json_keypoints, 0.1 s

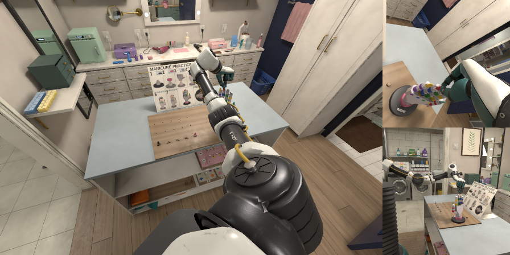R 396 -731 255, -24 -15 -96, -9 -98 17, 0, tips 15 40 124, 16 52 126, 7 45 63, -10 43 56, -22 42 51. Base. Head -48 46. Camera 55 -65 677, 45 -51 -73, -74 -67 1
{"arm": {"points": [425.0, -713.4, 369.9, 396.6, -721.4, 253.1, 394.8, -741.0, 256.6], "thumb": [15.4, 40.3, 123.5], "index": [16.5, 51.9, 125.7], "middle": [6.5, 44.8, 63.0], "ring": [-9.7, 42.5, 55.8], "little": [-22.0, 41.7, 50.6]}, "base": [0.0, 0.0, 0.000], "head": [-0.836, 0.799]}

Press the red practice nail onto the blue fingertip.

{"arm": {"points": [425.6, -713.4, 364.9, 396.8, -720.7, 248.2, 395.0, -740.4, 251.6], "thumb": [18.4, 50.9, 119.9], "index": [18.2, 40.6, 121.4], "ring": [-9.8, 42.7, 55.7], "little": [-21.7, 41.7, 50.5]}, "head": [-0.833, 0.799]}
